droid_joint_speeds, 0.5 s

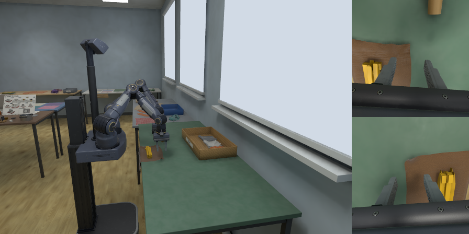R joints -56 73 -73 110 -116 -54 47, 434 -151 73, 0 0 -100, -100 -1 0, 48. L joints 8 50 31 105 -56 51 -31, 444 88 80, 0 -4 -100, 100 1 0, 50. Torso joints 598. Base. Camera 260 -1587 688, 19 95 -25, 98 -19 0

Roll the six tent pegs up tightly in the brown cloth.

[0.08, 0.00, -0.01, -0.05, -0.01, -0.01, -0.04, 0.56, -0.08, 0.04, -0.03, -0.02, -0.03, 0.03, 0.07, 0.54, 0.000, 0.000, 0.000, 0.000]
